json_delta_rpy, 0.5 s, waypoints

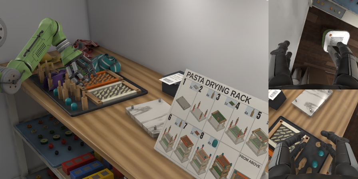R 441 -309 138, 13 -59 -80, -98 -19 -1, 42, tips 18 -29 147, 18 29 147, -18 29 147, -18 -29 147. L 246 437 68, 0 0 -100, 0 -100 0, 126, tips 18 74 147, 18 -74 147, -18 -74 147, -18 74 147. Base. Camera -744 -1438 803, 73 55 -41, 58 -81 -5

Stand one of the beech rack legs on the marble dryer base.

{"right": {"position": {"x": -18.3, "y": -4.4, "z": -19.5}, "rotation": {"roll": -1.2, "pitch": 0.6, "yaw": 2.1}, "thumb": {"thumb_x": 0.0, "thumb_y": 0.0, "thumb_z": 0.1}, "index": {"index_x": 0.0, "index_y": 0.8, "index_z": -0.2}, "middle": {"middle_x": 0.0, "middle_y": 1.0, "middle_z": 0.0}, "ring": {"ring_x": 0.0, "ring_y": -1.0, "ring_z": 0.0}}, "left": {"position": {"x": -0.1, "y": 0.5, "z": 0.6}, "rotation": {"roll": 0.0, "pitch": -0.1, "yaw": 0.0}}, "base": {"forward": 0.1, "left": 0.2, "turn_left": 0.0}}
